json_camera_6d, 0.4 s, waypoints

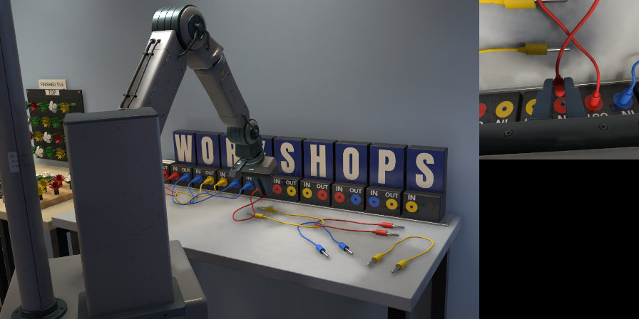R 76 93 1490, 30 75 58, -84 -9 54, 12. Base. Camera 1371, -5 -97 -23
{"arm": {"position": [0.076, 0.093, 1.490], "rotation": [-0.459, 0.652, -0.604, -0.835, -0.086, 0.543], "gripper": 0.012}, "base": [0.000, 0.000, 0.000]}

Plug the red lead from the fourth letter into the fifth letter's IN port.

{"arm": {"position": [0.079, 0.094, 1.494], "rotation": [-0.460, 0.652, -0.603, -0.835, -0.086, 0.543], "gripper": 0.000}, "base": [0.000, 0.000, 0.000]}
